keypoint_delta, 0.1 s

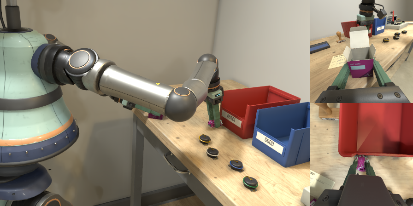R 243 465 1015, 25 96 11, 39 0 -92, 25. L 44 453 1076, 94 27 -20, -21 1 -98, 55. Camera 480, 2 37 93, 100 -6 0

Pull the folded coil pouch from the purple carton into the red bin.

R500500500502500496498500504 L500500500501500504498500496
